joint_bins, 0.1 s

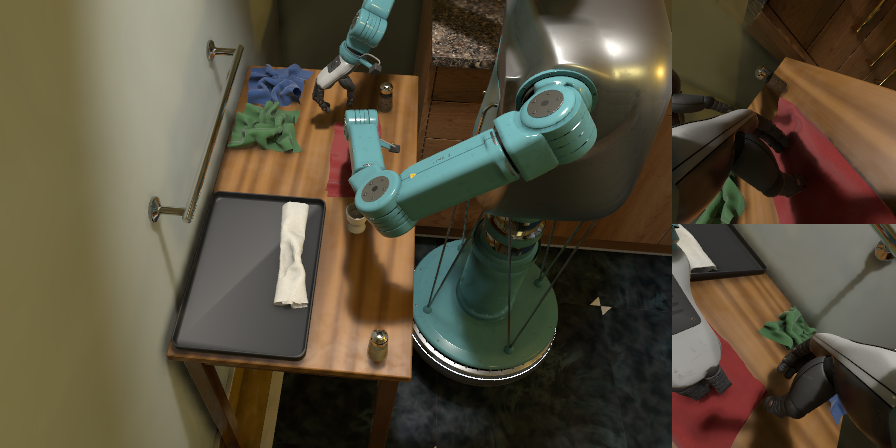R joints 98 37 -125 107 47 -47 79, 477 -160 81, -17 -5 -98, 95 25 -18, 40, tips 15 19 125, 21 75 126, 4 74 126. L joints 62 17 -92 89 54 -41 -11, 412 -60 22, 14 1 -99, -8 100 0, 48, tips 15 -16 124, 21 -78 126, 4 -79 125. Torso joints 304. Base. Camera 283 951 1107, 10 -58 -81, -98 -18 0

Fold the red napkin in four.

128 128 128 128 128 128 128 108 128 128 128 128 128 128 128 128 128 127 128 128 126 128 129 127 128 128 128 128 128 128 128 128 128 128 128 128 128 128
